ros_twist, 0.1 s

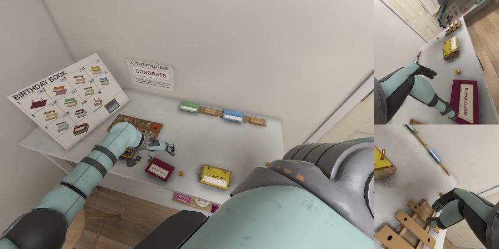R 31 -454 852, 0 0 -100, 56 -83 0, 22, tips 13 22 105, 17 56 105, 4 57 106. L 379 -193 904, 0 0 -100, 34 94 0, 81, tips 13 10 103, 18 -89 104, 3 -90 105. Base. Head -40 49. Camera 62 -53 1499, 49 -42 -76, -64 -77 1

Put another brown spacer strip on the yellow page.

right_twist: {linear: {x: 0.007, y: -0.001, z: -0.004}, angular: {x: 0.00, y: 0.00, z: 0.00}}
right_gripper: {position: 0.022}
right_thumb: {thumb_x: 0.000, thumb_y: 0.000, thumb_z: 0.000}
right_index: {index_x: 0.000, index_y: 0.000, index_z: 0.000}
right_middle: {middle_x: 0.000, middle_y: 0.000, middle_z: 0.000}
left_twist: {linear: {x: 0.000, y: 0.000, z: 0.000}, angular: {x: 0.00, y: 0.00, z: 0.00}}
left_gripper: {position: 0.081}
left_thumb: {thumb_x: 0.000, thumb_y: 0.000, thumb_z: 0.000}
left_index: {index_x: 0.000, index_y: 0.000, index_z: 0.000}
left_middle: {middle_x: 0.000, middle_y: 0.000, middle_z: 0.000}
cmd_vel: {linear: {x: 0.000, y: 0.000}, angular: {z: 0.00}}
head: {pan: 0.00, tilt: 0.00}
